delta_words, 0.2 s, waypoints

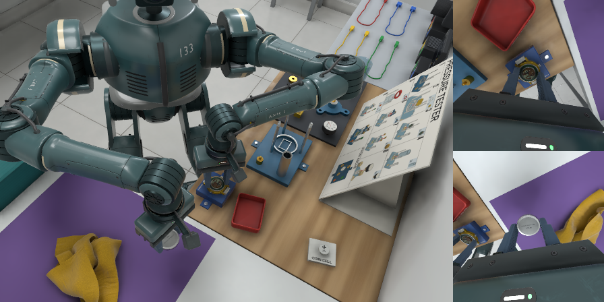R -62 714 333, 0 100 0, -63 0 -77, 46. L 39 755 506, 0 100 0, -97 0 -25, 36. Base. Camera 804, 6 78 62, 100 -8 0

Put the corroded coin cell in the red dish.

R right 0 ccw 1 close 9 L down 3 tipaway 0 B500500500
